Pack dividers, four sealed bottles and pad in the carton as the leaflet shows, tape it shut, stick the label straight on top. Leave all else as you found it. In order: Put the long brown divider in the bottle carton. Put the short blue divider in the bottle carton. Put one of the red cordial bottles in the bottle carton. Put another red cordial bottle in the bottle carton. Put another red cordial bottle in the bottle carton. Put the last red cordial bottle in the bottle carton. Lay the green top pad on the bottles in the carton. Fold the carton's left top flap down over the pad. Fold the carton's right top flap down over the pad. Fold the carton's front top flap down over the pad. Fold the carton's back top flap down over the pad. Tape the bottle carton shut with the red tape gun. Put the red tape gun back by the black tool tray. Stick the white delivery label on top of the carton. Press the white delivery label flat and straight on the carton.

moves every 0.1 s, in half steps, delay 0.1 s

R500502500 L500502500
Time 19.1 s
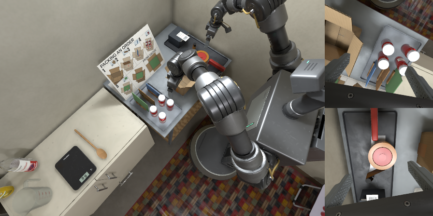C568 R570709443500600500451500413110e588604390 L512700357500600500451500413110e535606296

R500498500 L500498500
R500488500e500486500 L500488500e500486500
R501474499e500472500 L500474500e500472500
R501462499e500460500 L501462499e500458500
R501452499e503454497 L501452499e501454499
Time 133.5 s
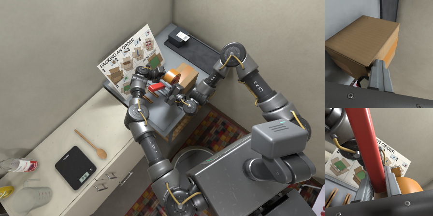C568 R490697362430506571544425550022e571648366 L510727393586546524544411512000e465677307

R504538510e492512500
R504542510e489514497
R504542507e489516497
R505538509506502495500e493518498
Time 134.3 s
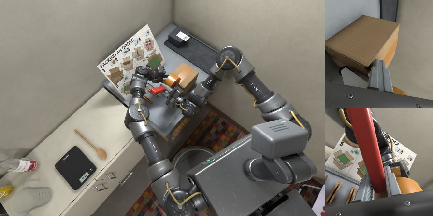C568 R492707364430507571547430553022e570650366 L510727393586546524544411512000e465676307

R520484528488500511500e532480514
R511496517499502501500e515496508
Re500498500
hold
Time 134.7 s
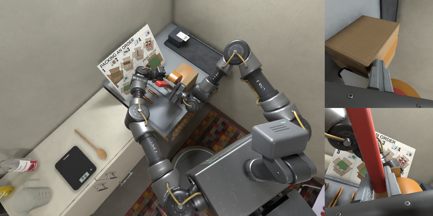C568 R495703368429507570554441561022e576646368 L510727393586546524544411511000e465677307

hold
hold
R486498494509502492500
R474486481510502490500
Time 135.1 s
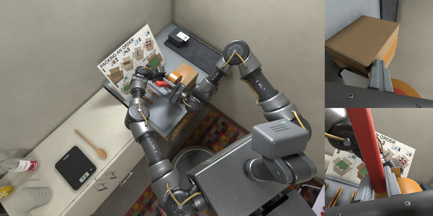C568 R495703368429507570554441560022e575646368 L510727393586546524544411511000e465677307

R479452484501500499500
R497418503491498508500
R520400525484498518500
R539406543476498525500
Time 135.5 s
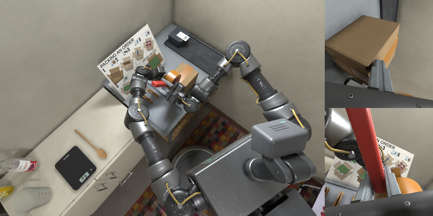C568 R493691366430508571554441560022e587655375 L510727393586545524544411512000e465676307

R554420556473496530500
R565440568472494534500
R574448574470494538500
R576454574467496538500
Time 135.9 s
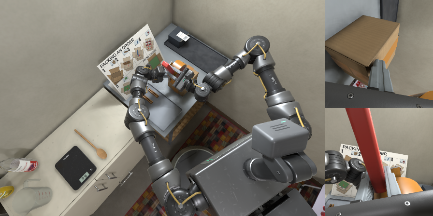C568 R505675377426505567562468572022e611648380 L510727394586546524544411512000e465676307

R579466574465500535500
R581468575462504535500
R577478565458508531500e604480486
R572494551457514524500e574476483
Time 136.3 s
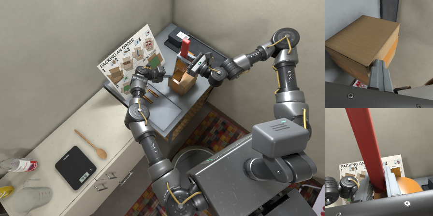C568 R521668391425504566566505575022e635646379 L510727394586546524544411512000e465676307

R561506539458518517500
R550514530461520511500
R542518524464520509500
R543520523460524507500
